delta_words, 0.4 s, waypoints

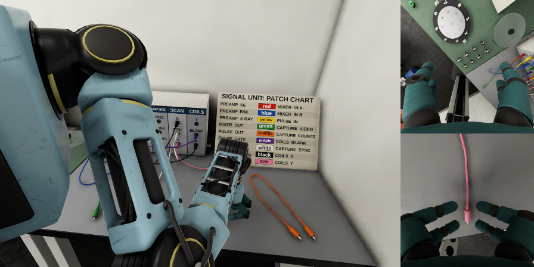R 86 495 413, 1 100 3, 94 0 -34, 26, tips 19 -22 110, 19 21 110, -19 21 109, -19 -21 109. L -662 158 547, 0 100 0, 69 0 73, 112, tips 19 66 131, 19 -66 131, -19 -66 131, -19 66 131. Base. Camera 520, 1 48 88, 100 -3 0

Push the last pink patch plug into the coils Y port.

R right 1 down 13 away 3 tipaway 0 open 1t500500500i500500500m500500500r500500500 L right 1 B500500500
